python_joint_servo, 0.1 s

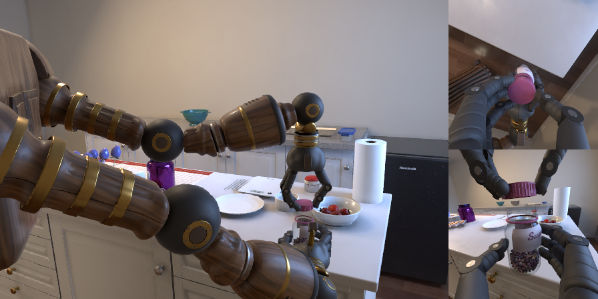R joints 53 -9 1 106 -63 -42, 718 88 105, 40 91 2, 91 -40 1, 47, tips 0 -32 145, 23 33 147, 0 33 146, -23 32 146. L joints 61 -13 43 -7 -105 166, 722 92 195, 0 0 -100, 91 -41 0, 40, tips 0 26 144, 23 -23 146, 0 -32 147, -23 -19 145. Torso joints 903. Camera 284 -649 540, 29 93 -24, 95 -31 -3
right.servo_j([0.918, -0.161, 0.020, 1.858, -1.097, -0.735])
right.gripper.move(0.047)
right.move_thumb(0.000, -0.032, 0.145)
right.move_index(0.023, 0.033, 0.147)
right.move_middle(0.000, 0.033, 0.146)
right.move_ring(-0.023, 0.032, 0.146)
left.servo_j([1.059, -0.233, 0.758, -0.119, -1.828, 2.889])
left.gripper.move(0.040)
left.move_thumb(0.000, 0.026, 0.144)
left.move_index(0.023, -0.023, 0.146)
left.move_middle(0.000, -0.032, 0.147)
left.move_ring(-0.023, -0.019, 0.145)
torso.move(0.903)

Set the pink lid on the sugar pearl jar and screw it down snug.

right.gripper.move(0.033)
right.move_thumb(0.000, -0.006, 0.136)
right.move_index(0.023, 0.017, 0.143)
right.move_middle(0.000, 0.015, 0.143)
right.move_ring(-0.023, 0.016, 0.142)
left.servo_j([1.056, -0.239, 0.760, -0.119, -1.821, 2.894])
left.gripper.move(0.025)
left.move_thumb(0.000, 0.000, 0.134)
left.move_index(0.023, -0.010, 0.142)
left.move_middle(0.000, -0.011, 0.142)
left.move_ring(-0.023, -0.011, 0.142)
